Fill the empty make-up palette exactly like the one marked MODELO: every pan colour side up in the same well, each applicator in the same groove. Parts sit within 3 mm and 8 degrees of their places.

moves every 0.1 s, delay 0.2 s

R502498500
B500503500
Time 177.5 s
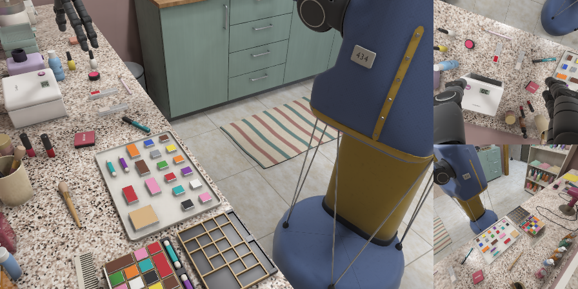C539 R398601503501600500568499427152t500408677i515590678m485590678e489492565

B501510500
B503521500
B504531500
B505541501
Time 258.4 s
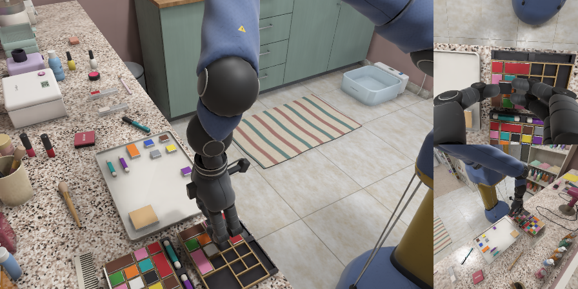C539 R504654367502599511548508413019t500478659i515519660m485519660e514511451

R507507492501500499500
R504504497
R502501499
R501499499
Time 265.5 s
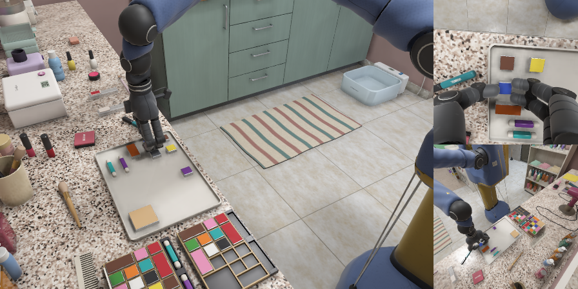C539 R454660449500600500549500413019t500478659i515519660m485519660e531533516

R521484462
R524489454502500500500
R526495451
R527497450501500499500
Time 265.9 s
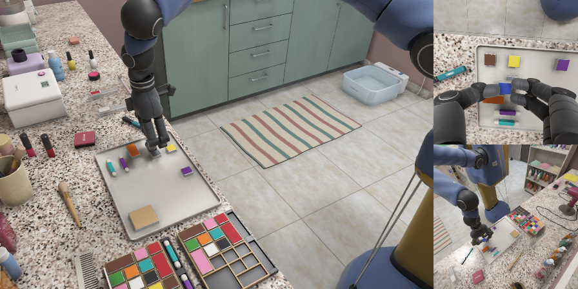C539 R461653436501600503549502413018t500478659i515519660m485519661e528525507

R527499451
R527498450501500499500
R527498450
R527498450500500499500
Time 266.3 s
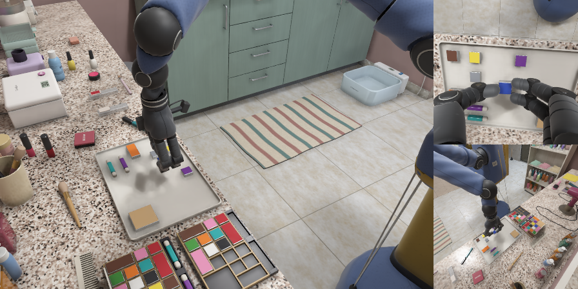C539 R472653415501600506549505413018t500478659i515519660m485519661e523518492

R527499451500500499500
R527498451501500499500
R527498450
R526498450500500499500
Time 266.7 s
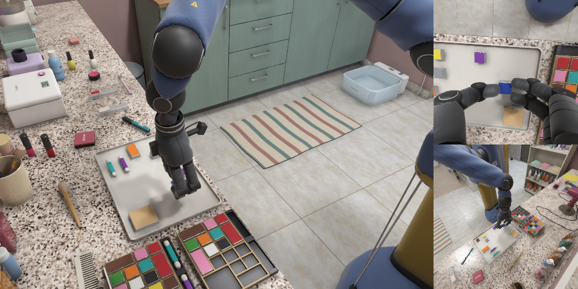C539 R483653394502600508549507413018t500478659i515519660m485519661e518512472

R526499451501500499500
R526499452
R525500454
R523502458500500499500e491510464
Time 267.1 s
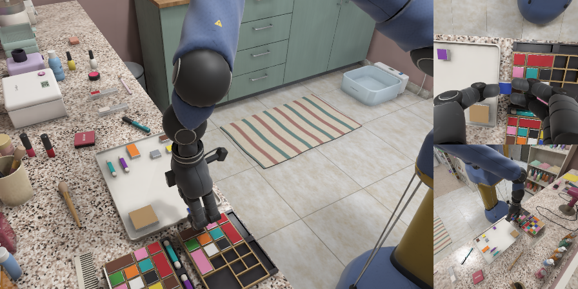C539 R494653372502599511549509413018t500478659i515519660m485519661e516508451

R519505465501500499500e487520471
R515508473e489519476
R510508482500499500500
R506505490500500500500
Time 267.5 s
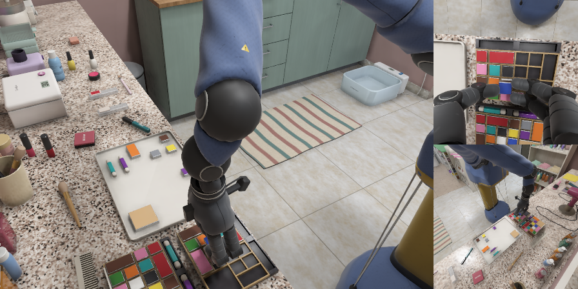C539 R503655356503599513549510413018t500478659i515519660m485519661e513512437

R504503496500500500500
R502501498
R501500499
hold
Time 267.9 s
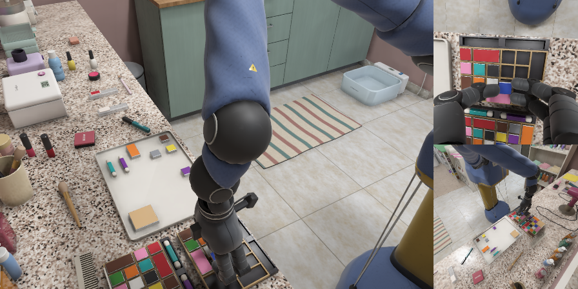C539 R505658352503599513549510414018t500478659i515519660m485519661e512513433

R502499500
hold
hold
hold
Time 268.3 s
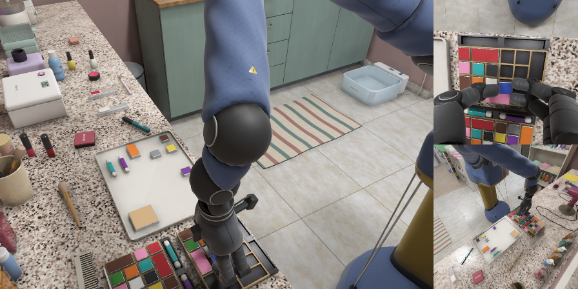C539 R505658351503599513549510414018t500478659i515519660m485519661e512513433

R501500501
R501501501
R501502501499501501500
R501503501
R501502500500500500500
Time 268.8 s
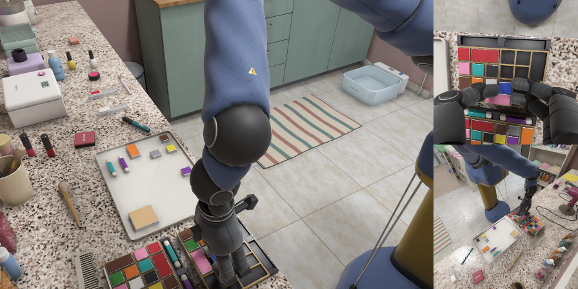C539 R505659352503599513549510413018t500478659i515519660m485519661e512514433

R501501497
R501500497498500501500
R501501500495500502500
R501500502493500502500
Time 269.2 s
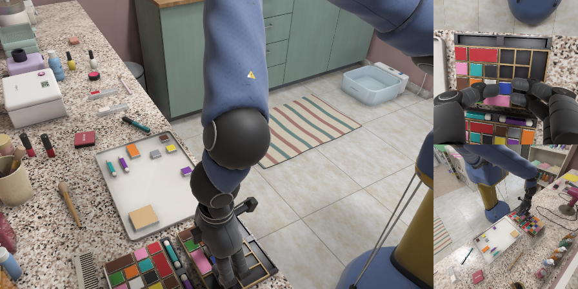C539 R505660351503599512549509413018t500478659i515519660m485519661e511515433

R502500503492500502500
R502500502493500502500
hold
hold
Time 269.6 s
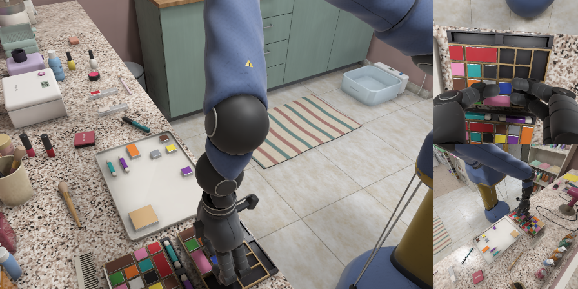C539 R505661352500600501549501413018t500478659i515519660m485519661e510517444

hold
Rt500503498i500498499m500497498
R501499500t500501500i500499500m500499500
Rt500498500i500502500m500502500
R501497500t500497500i500503500m500503500
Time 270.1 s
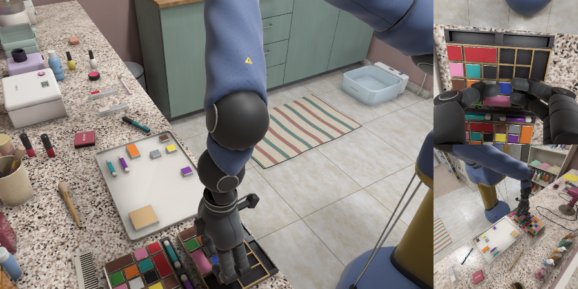C539 R505661352499600501549501413018t500478659i515519660m485519661e510517444

R501490503t500496500i500504500m500504500
R499483507t500498500m500504500
R495481518
R491482529e504501534
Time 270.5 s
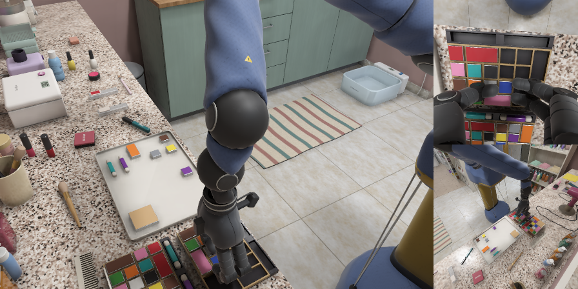C539 R505659353499600501549501413025t500475659i515522660m485522661e512516447

R486487541e505505544
R483492548e506509548
R483495551t500501500m500499499e507512550
R482497551e507515549
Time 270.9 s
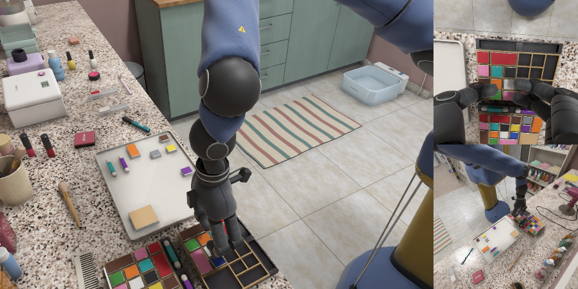C539 R499653367499600500549500413026t500475659i515523660m485524661e514517466

R482498551e508517547
R482499552e510519546
R482499551501500500500e511521545
R482498552e512523544
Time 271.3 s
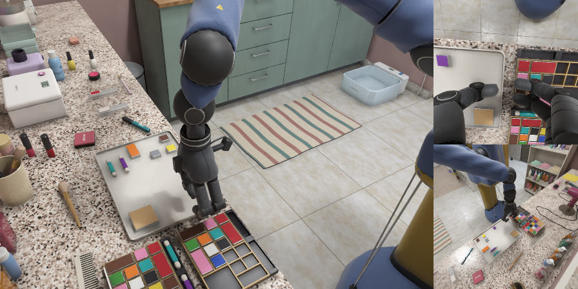C539 R491652388500600500549500413025t500475659i515523660m485523660e518524488

R482498552e513525543
R482499552e514527540
R482498552e514530538
R482498551e514533536
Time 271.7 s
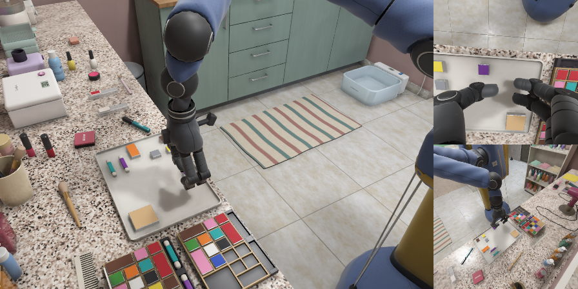C539 R483652411500600499549499413025t500475659i515523660m485523660e525535509

R483500549e512536531
R485503545e512535528
R487505537e509517516
R490506529e509496509
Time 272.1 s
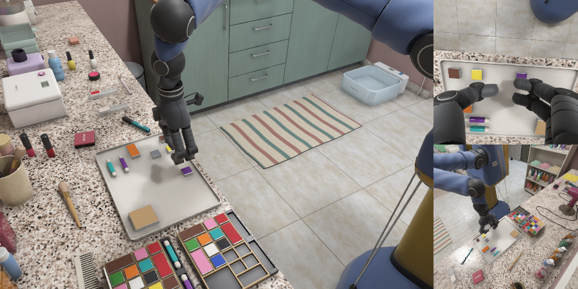C539 R475653432500600499549499413025t500475659i515523660m485523660e531552525

R494505519e506485502
R497505512e503490500
R499503506e500490496
Re500489496
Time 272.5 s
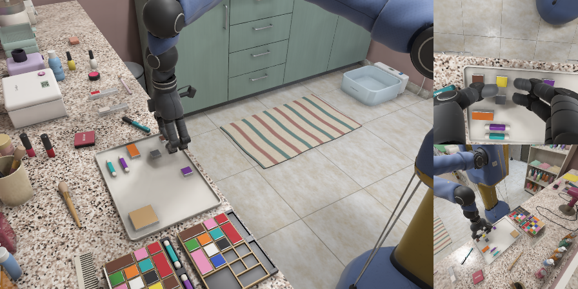C539 R471656442500600500549500413025t500475659i515523660m485523660e534549527

Re501487496
R502498500500500500500e500490496
Re499495497
R501499500
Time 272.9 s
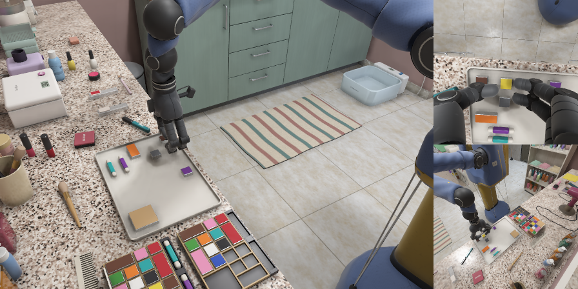C539 R470657443500600501549500413025t500475659i515523660m485523660e535543526

hold
hold
R501505499500501500500e498496496
R501512499e497488491
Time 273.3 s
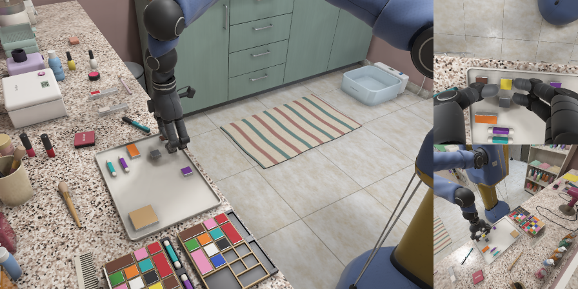C539 R470657444500600501549500413025t500475659i515523660m485523660e535542526

R502511500500501500500e498492494
R502505500t500504500i500495500m500496500
R501501500t500505500m500495500
Ri500495500m500495500
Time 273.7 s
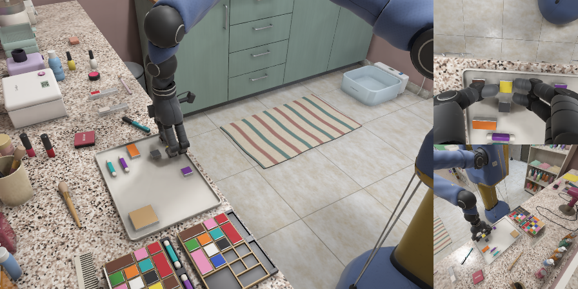C539 R471662443501600501548500412025t500476659i515523660m485523660e534538523

Rt500499500i500498500m500495500
R501499499t500500498i500498498m500499499
Rt500503497i500497498m500498498
Rt500506497i500496498m500497498
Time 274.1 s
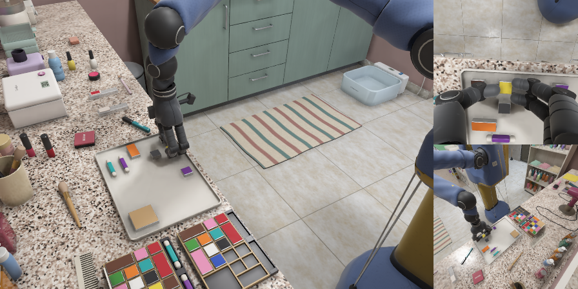C539 R470662443501600501548500412019t500478659i515519661m485519661e534538523

R501497500
R502490498t500507497i500495498m500496498e501486494
R504483494i500494498m500495498e502471487
R509478484501500500500e498472482
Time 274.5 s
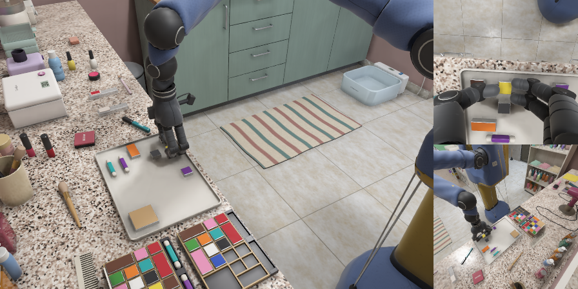C539 R470662443501600500548500412019t500478659i515519660m485519660e534536522

R514478473502500500500
R519483462
R522489454501499499500
R523494451501499499500
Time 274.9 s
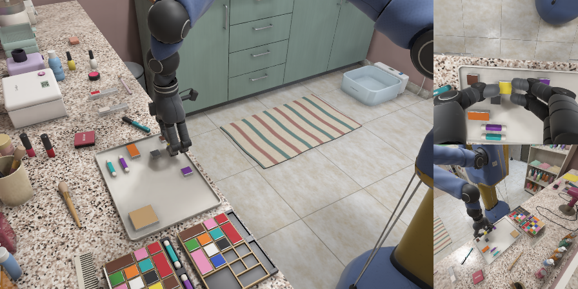C539 R474654434500600503548502412018t500478659i515519661m485519660e532525513

R524497449501500499500
R524498449501500499500
R525498449501500499500
R524498449501500499500
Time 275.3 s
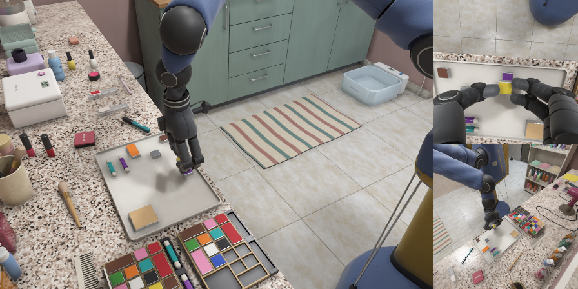C539 R484652414501600506548504412018t500478659i515519661m485519660e525516495

R524498450
R524498450500499499500e486498458
R524498450500500499500e487499456
R523499450501500499500e489496452
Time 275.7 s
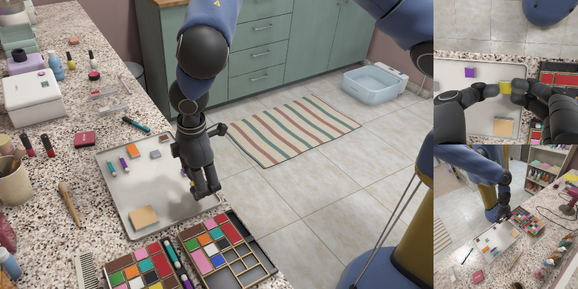C539 R494652392502600508548506413018t500478659i515519661m485519660e520510473

R524498450
R523500452501500499500
R520502458e491506459
R517505465501500499500e490510466
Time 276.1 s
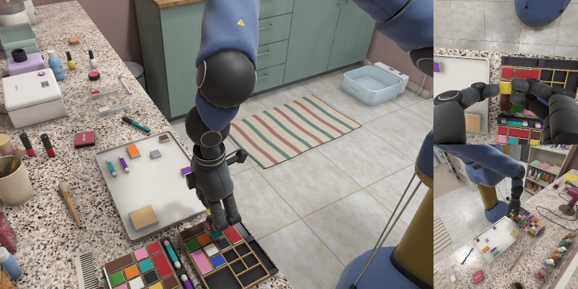C539 R504653371503599511549508413018t500478659i515519661m485519660e517507450

R513507474e493509471
R509508482e496507479
R506506489500499500500e496506487
R503503495
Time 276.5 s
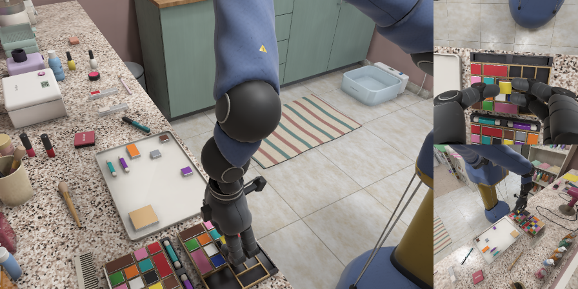C539 R510656357504599513549510413018t500478659i515519661m485519660e514509437

R502501498
hold
hold
hold
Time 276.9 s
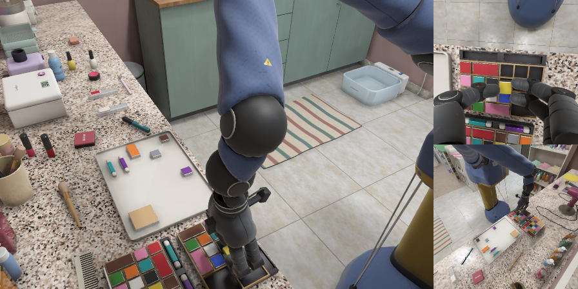C539 R511658355504599514550510414018t500478659i515519661m485519660e514510435

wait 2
R501500500
R501502500500501500500
R501504500
R501504500
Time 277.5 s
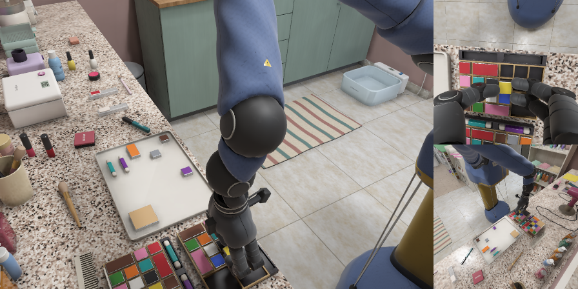C539 R511658355504599513549510413018t500478659i515519661m485519660e513511435

R501503500
R500501498
R500500498499500501500
R501500500496500501500
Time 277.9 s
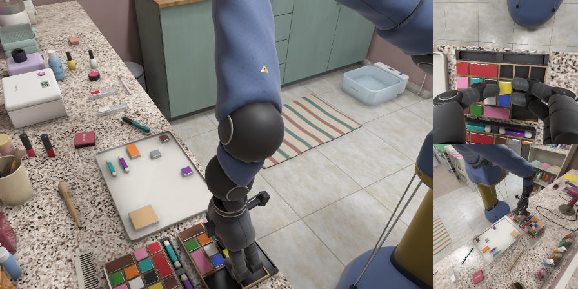C539 R511660355504599513549510413018t500478659i515519661m485519660e513512434

R501501501493500502500
R501500502492500502500
R502499502493500502500
R502499501
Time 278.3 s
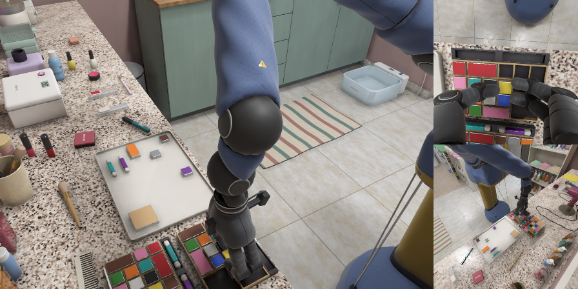C539 R511661355502600505549504413018t500478659i515519661m485519660e512513442

hold
hold
hold
Rt500504498i500496498m500497498
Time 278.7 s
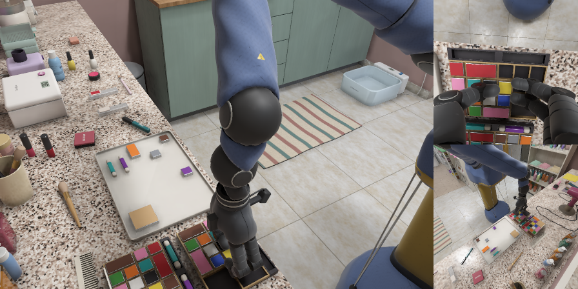C539 R511661355501600502549501413018t500478659i515519661m485519660e512514445

R501500500t500501500i500499500m500499500
R501499500t500499500i500501500m500501500
R501496500t500497500i500503500m500503500
R500490503t500496500i500504500m500504500
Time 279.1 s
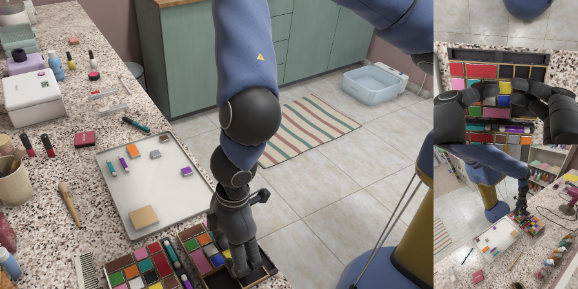C539 R511661355501600502548501413019t500478659i515519661m485519660e512514445

R498484507t500498500i500504500
R494481518
R489482529i500501499
R483486539
